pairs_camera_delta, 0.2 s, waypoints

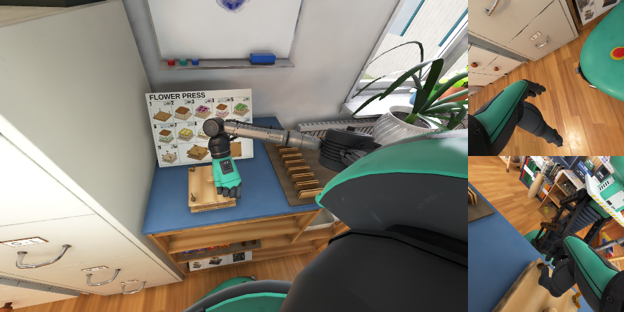R -8 114 563, -4 65 76, 37 71 -59, 3, tips 17 33 106, 18 60 108, 6 43 74, -10 40 66, -21 39 60. L -358 818 459, -1 92 39, 53 33 -78, 96, tips 15 12 123, 21 -106 124, 4 -106 125, -13 -107 122, -28 -104 102. Base. Head -33 43. Camera 1368, 3 -70 -72

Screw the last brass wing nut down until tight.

R: position x=-2 y=+11 z=+8 rotation rx=+0.0 ry=+0.0 rz=+0.0 grip=-1 thumb thumb_x=+0 thumb_y=+0 thumb_z=+0 index index_x=+0 index_y=+1 index_z=+0 middle middle_x=+0 middle_y=+0 middle_z=+0 ring ring_x=+0 ring_y=+0 ring_z=+0 little little_x=+0 little_y=+0 little_z=+0 | L: position x=+0 y=+0 z=+0 thumb thumb_x=+0 thumb_y=+0 thumb_z=+0 | base forward=+0 left=+0 turn_left=+0.0
